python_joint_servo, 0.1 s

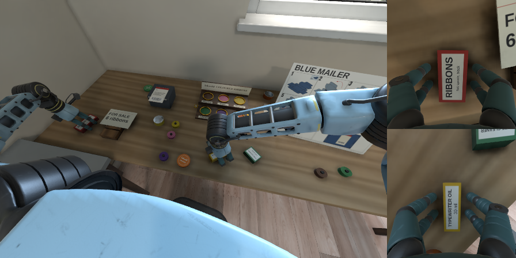R joints 106 4 -121 107 -90 66 54, 371 1 21, 16 -14 -98, -68 -73 0, 52, tips 18 -34 131, 19 34 131, -19 34 131, -19 -35 131. L joints 125 111 -128 75 -94 74 -127, 305 677 18, 19 -1 -98, -8 -100 0, 74, tips 18 45 131, 19 -45 131, -19 -45 131, -19 46 131. Torso joints 587. Base. Head 20 55. Camera 119 27 536, 53 20 -82, 34 -94 0
right.servo_j([1.859, 0.062, -2.115, 1.874, -1.572, 1.158, 0.938])
right.gripper.move(0.052)
right.move_thumb(0.018, -0.034, 0.131)
right.move_index(0.019, 0.034, 0.131)
right.move_middle(-0.019, 0.034, 0.131)
right.move_ring(-0.019, -0.035, 0.131)
left.servo_j([2.189, 1.934, -2.228, 1.315, -1.641, 1.294, -2.213])
left.gripper.move(0.074)
left.move_thumb(0.018, 0.045, 0.131)
left.move_index(0.019, -0.045, 0.131)
left.move_middle(-0.019, -0.045, 0.131)
left.move_ring(-0.019, 0.046, 0.131)
torso.move(0.587)
base.move(0.000, 0.000, 0.000)
head.move(0.352, 0.965)

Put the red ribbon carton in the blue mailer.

right.servo_j([1.859, 0.062, -2.114, 1.873, -1.571, 1.159, 0.937])
right.gripper.move(0.043)
right.move_thumb(0.018, -0.029, 0.131)
right.move_index(0.019, 0.029, 0.131)
right.move_middle(-0.019, 0.029, 0.131)
right.move_ring(-0.019, -0.030, 0.131)
left.servo_j([2.191, 1.933, -2.232, 1.309, -1.636, 1.292, -2.218])
left.gripper.move(0.065)
left.move_thumb(0.018, 0.041, 0.131)
left.move_index(0.019, -0.040, 0.131)
left.move_middle(-0.019, -0.040, 0.131)
left.move_ring(-0.019, 0.040, 0.131)
